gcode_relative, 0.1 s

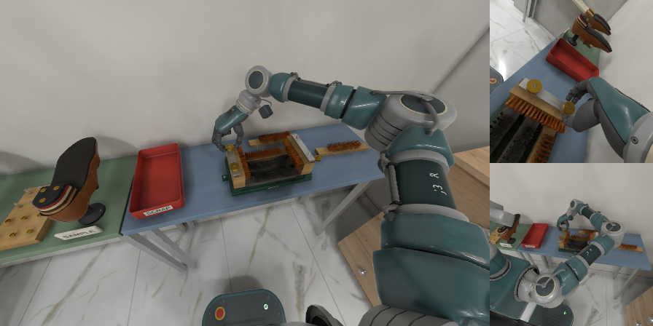R 552 -4 918, 0 0 -100, -13 99 0, 30, tips 15 24 124, 24 69 125, 6 70 126, -10 42 60, -22 41 55. Base. Camera 132 -11 1299, 66 -7 -75, -11 -99 0

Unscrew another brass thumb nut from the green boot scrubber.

G91 G1 X0.0 Y0.0 Z0.0 A0.0 B0.0 C0.0 S32.5
M100 (thumb) 0.4 -1.0 -0.3
M100 (middle) 0.0 1.0 -0.2
M100 (ring) 0.1 -0.4 2.6
M100 (little) -0.2 -0.4 2.7
